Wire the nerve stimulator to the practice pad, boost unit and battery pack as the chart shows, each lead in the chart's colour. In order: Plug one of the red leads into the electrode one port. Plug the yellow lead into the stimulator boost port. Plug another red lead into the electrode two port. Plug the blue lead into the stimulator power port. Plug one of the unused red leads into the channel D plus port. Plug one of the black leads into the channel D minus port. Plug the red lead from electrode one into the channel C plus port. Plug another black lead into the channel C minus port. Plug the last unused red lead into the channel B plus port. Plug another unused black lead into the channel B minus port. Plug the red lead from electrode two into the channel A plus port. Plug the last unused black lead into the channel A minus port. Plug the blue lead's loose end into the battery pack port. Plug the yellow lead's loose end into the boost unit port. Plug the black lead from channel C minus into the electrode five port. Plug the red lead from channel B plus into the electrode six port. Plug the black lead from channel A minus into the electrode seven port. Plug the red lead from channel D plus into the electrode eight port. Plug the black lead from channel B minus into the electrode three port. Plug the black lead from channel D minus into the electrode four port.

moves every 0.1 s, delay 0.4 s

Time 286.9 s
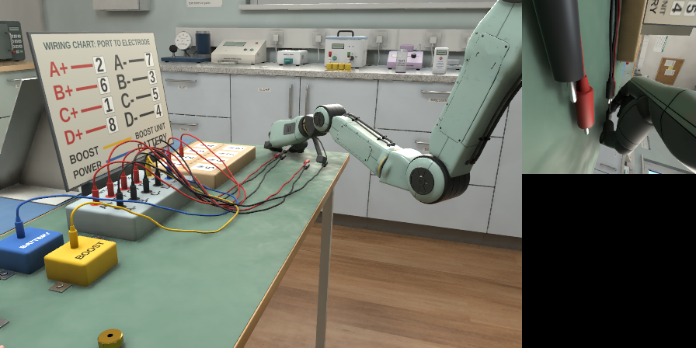C518 R520589593509555583401496514007t521537628i524575631m508552589r487548580e593573474

Rt501504500i500495500
Ri501495500
Ri501495500
Rt501503500i501494499
R502506499499500499500i501494499
Rt500503500i501494499
Rt500503500i501494499
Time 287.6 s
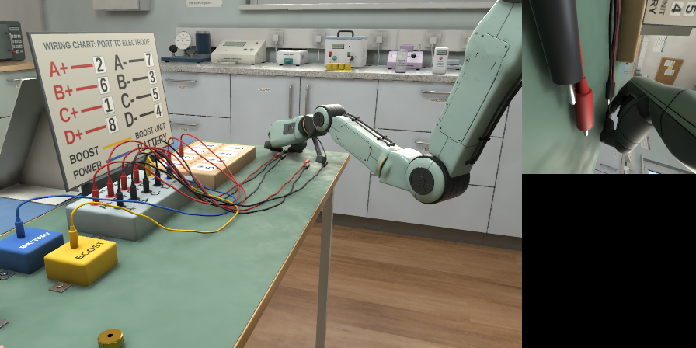C518 R520589593509555583401496514003t522541628i524573631m508552589r487548580e593573474

Rt500499500i500499499
Rt501505497i501493496m500500499r500500498
Rt502511494i503487493m500500496r500500496
Rt503516491i504483490
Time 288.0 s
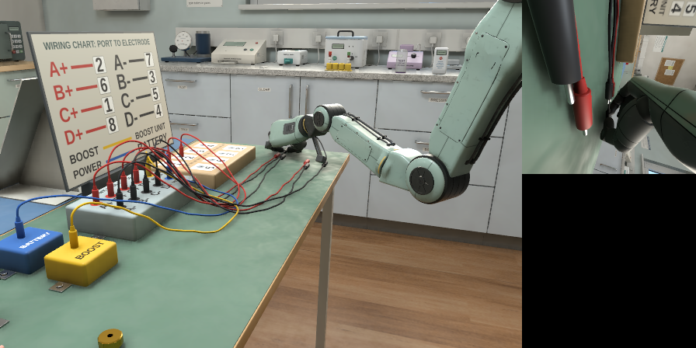C518 R520589592509555583401496514000t522543629i524570632m508552589r487548580e592573474

R501506499i503484491m500500496r500500496
Rm500500496r500500497
Rm500500496r500500497
Ri502483491m500500496r500501497
